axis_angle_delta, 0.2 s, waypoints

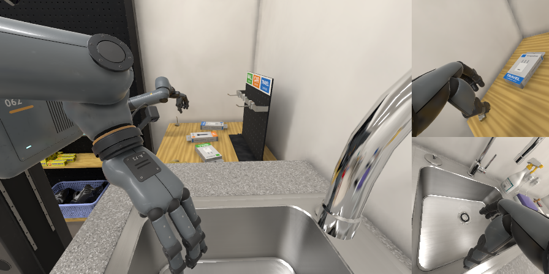R 521 -262 193, 0 0 -100, 82 -57 0, 96, tips 17 -13 122, 29 106 123, 6 107 125, -18 107 121. L 396 649 140, 12 22 -97, -41 -88 -25, 37, tips 17 -20 123, 26 -73 125, 6 -73 124, -15 -74 121. Base. Camera 593 -466 440, -5 92 -40, 100 5 0

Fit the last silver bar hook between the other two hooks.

right position: 0.0 0.1 0.0
left position: -3.3 3.7 -1.8; rotation: -0.44 0.63 0.64 8.2; gripper: 3.7; thumb: 0.0 0.0 0.0; index: 0.0 0.0 0.0; ring: 0.0 0.0 0.0
base: 0.0 0.0 0.0
